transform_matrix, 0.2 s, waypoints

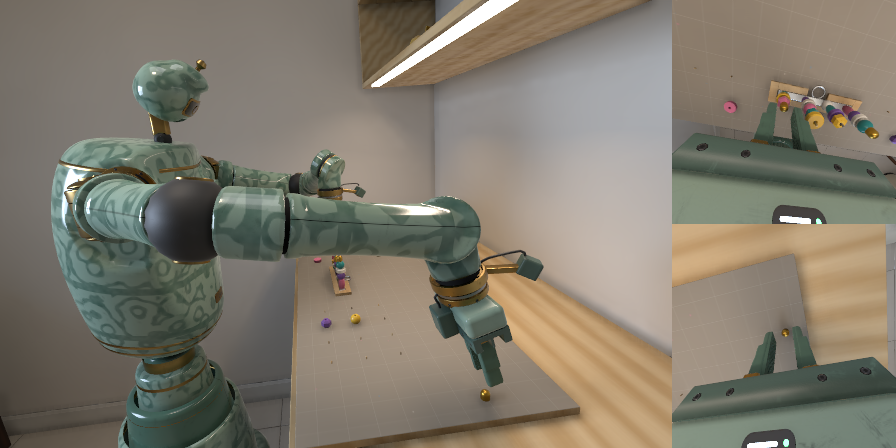R 644 -433 63, 28 1 -96, 5 -100 0, 25. L 463 85 96, 0 0 -100, 5 -100 0, 22. Base. Camera 443 -843 391, 3 97 -25, 100 -5 -8
right matrix: 0.958 0.050 0.283 0.644 0.049 -0.999 0.013 -0.433 0.284 0.001 -0.959 0.063; gripper: 0.025
left matrix: 0.999 0.046 0.004 0.463 0.046 -0.999 -0.005 0.085 0.004 0.005 -1.000 0.096; gripper: 0.022
base: 0.000 0.000 0.000

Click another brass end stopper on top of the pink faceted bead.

right matrix: 0.958 0.049 0.283 0.644 0.047 -0.999 0.017 -0.432 0.284 -0.003 -0.959 0.064
left matrix: 0.999 0.047 0.006 0.463 0.047 -0.999 -0.004 0.085 0.006 0.005 -1.000 0.096; gripper: 0.000
base: 0.000 -0.001 0.001
